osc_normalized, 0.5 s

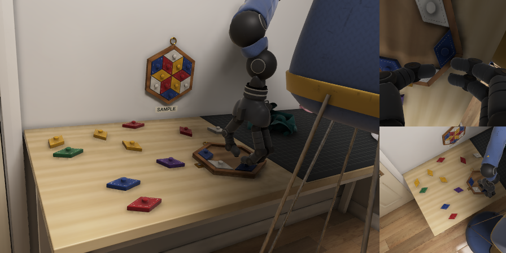R 366 -110 849, 1 1 -100, -99 12 -1, 22, tips 0 -23 159, 15 22 160, -15 20 160. Base. Camera -49 601 1216, 62 -71 -34, -72 -69 12

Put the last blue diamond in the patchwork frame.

[0.262, 0.610, 0.045, -0.001, 0.002, -0.024, 0.73, 0.000, 0.000, 0.000, 0.000, 0.000, 0.000, 0.000, 0.000, 0.000, 0.000, 0.000, 0.000]
